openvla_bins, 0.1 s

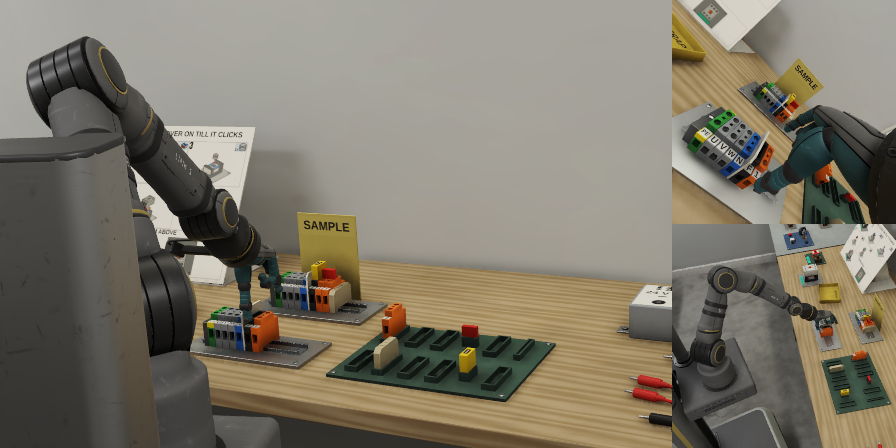R -107 111 1564, 12 90 41, 46 -42 78, 52, tips 12 -5 104, 12 82 105, 5 37 59. Base. Camera 555, -7 -97 -24

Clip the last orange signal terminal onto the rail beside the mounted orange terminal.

144 124 128 129 129 126 160 128 128 128 128 128 128 128 128 128 128 128 128
